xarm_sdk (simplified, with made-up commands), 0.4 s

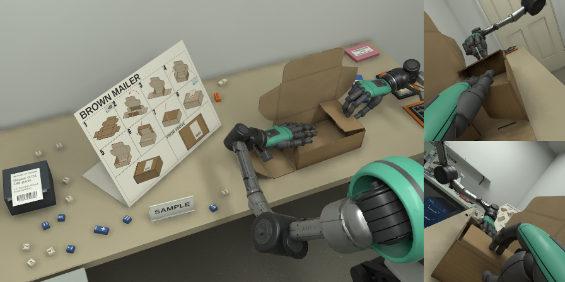R 524 -124 79, 1 62 -78, 2 78 62, 34, tips 16 26 123, 23 75 125, 6 75 123, -10 40 64, -21 39 58. L 512 93 7, -14 -42 -90, -15 90 -40, 28, tips 54 -104 74, 26 -140 102, 5 -153 102, -18 -145 98, -40 -122 85. Base. Camera -315 752 1089, 64 -31 -70, -43 -90 0
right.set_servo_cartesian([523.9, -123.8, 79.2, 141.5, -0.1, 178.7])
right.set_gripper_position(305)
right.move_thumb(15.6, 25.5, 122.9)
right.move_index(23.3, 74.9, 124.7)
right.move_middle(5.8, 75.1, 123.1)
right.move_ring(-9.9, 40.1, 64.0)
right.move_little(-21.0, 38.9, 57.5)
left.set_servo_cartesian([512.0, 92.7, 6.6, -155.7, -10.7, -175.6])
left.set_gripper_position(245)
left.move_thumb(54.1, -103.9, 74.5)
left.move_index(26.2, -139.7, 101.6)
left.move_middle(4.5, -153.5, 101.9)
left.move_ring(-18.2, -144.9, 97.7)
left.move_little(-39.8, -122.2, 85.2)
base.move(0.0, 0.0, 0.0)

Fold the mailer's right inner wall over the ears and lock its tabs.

right.set_servo_cartesian([524.9, -111.6, 70.4, 152.3, -0.2, 178.3])
right.set_gripper_position(375)
right.move_thumb(14.9, 17.6, 124.8)
right.move_index(23.8, 74.8, 125.5)
right.move_middle(5.9, 75.0, 125.9)
right.move_ring(-9.8, 40.0, 65.5)
right.move_little(-20.8, 39.3, 59.1)
left.set_servo_cartesian([510.8, 92.9, -0.8, -155.8, -11.3, -175.7])
left.set_gripper_position(240)
left.move_thumb(52.4, -104.0, 75.4)
left.move_index(26.3, -141.8, 98.4)
left.move_middle(4.3, -153.2, 102.8)
left.move_ring(-18.2, -144.9, 97.8)
left.move_little(-40.4, -123.2, 84.2)
